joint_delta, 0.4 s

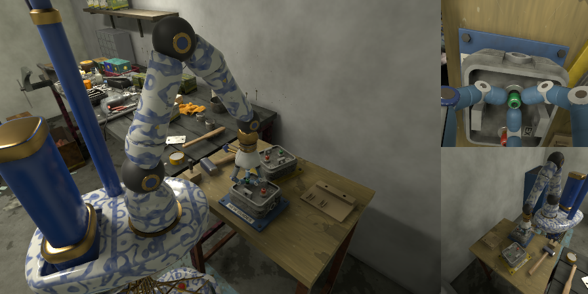R joints -17 19 -5 131 3 30 4, 393 69 81, 1 0 -100, 100 10 1, 19, tips 0 -18 132, 15 9 132, -15 8 133. Torso joints 544. Base. Camera 111 -560 708, 23 79 -56, 95 -31 -5

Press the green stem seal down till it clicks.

R498480498499496521503502t500500501i501500500m498501500 B500500500
